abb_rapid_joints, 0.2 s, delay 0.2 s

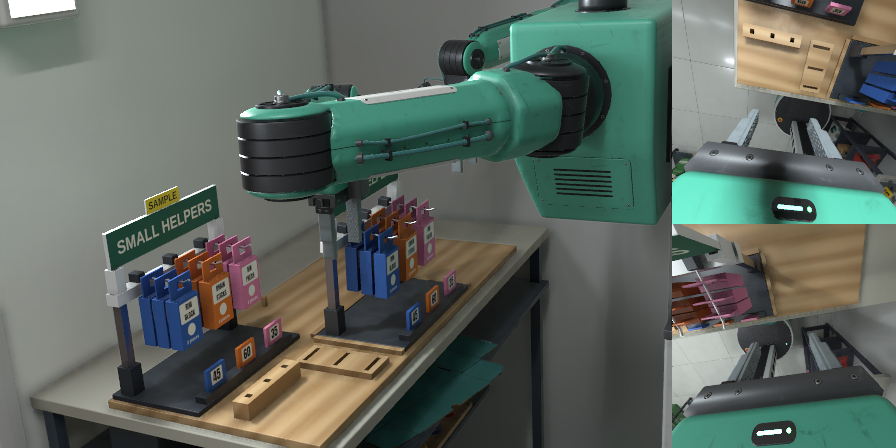R joints 100 68 -103 138 90 -84 70, 388 -272 273, 0 1 -100, 0 -100 -1, 72. L joints 96 66 -98 138 90 -86 -107, 388 259 276, 1 0 -100, 0 -100 0, 72. Torso joints 791. Base. Camera -272 1444 724, 47 -83 -29, -88 -47 -8
T_ROB_R: MoveAbsJ [100.4,67.7,-103.2,138.0,89.7,-84.1,69.8], vmax, fine, tool0;
T_ROB_R: g_MoveTo 72.4;
T_ROB_L: MoveAbsJ [96.5,65.5,-98.4,138.2,89.5,-86.1,-107.2], vmax, fine, tool0;
T_ROB_L: g_MoveTo 72.4;
Set_torso [791.0];
Set_base [0.0,0.0,0.0];

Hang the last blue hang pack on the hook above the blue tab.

Stop;
